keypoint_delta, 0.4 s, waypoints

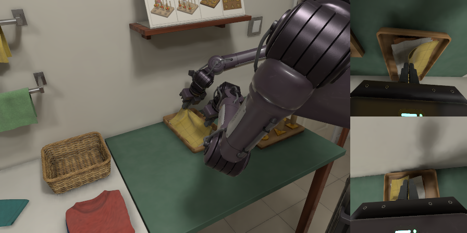R 27 565 1057, -38 83 42, 86 16 48, 3. L 117 564 891, -29 87 40, -87 -7 -49, 2. Base. Camera 648, -2 51 86, 100 4 0

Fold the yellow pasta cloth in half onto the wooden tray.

R522527511488497493495501498 L521527508500499504492499500 B500500500
